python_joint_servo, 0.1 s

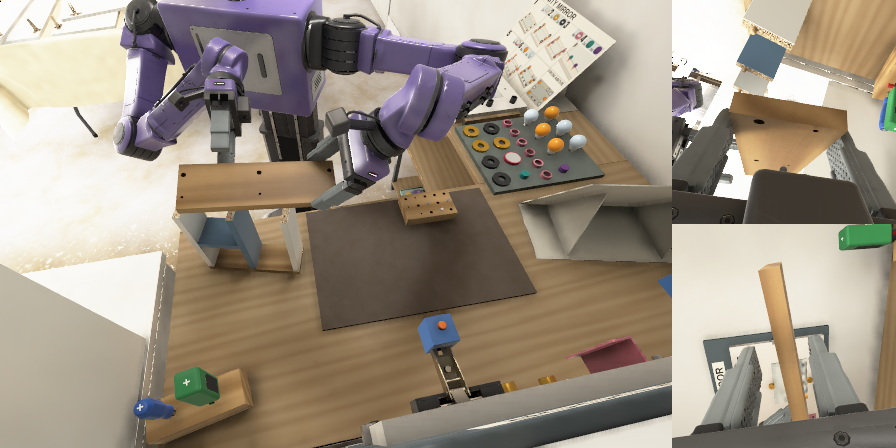R joints 56 0 115 122 -48 115 98, 453 125 422, 92 35 -19, -13 -19 -97, 40. L joints 107 84 93 105 103 100 -69, 454 293 401, 11 -68 -72, 92 35 -19, 79. Torso joints 827. Base. Camera 794 414 799, -54 -15 -83, -24 97 -2
right.servo_j([0.976, -0.007, 2.010, 2.126, -0.846, 2.008, 1.705])
right.gripper.move(0.040)
left.servo_j([1.866, 1.461, 1.623, 1.837, 1.791, 1.752, -1.206])
left.gripper.move(0.079)
torso.move(0.827)
base.move(0.000, 0.000, 0.000)

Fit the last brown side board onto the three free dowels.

right.servo_j([0.959, -0.018, 2.033, 2.055, -0.798, 1.903, 1.743])
left.servo_j([1.864, 1.463, 1.624, 1.838, 1.801, 1.745, -1.206])
left.gripper.move(0.069)
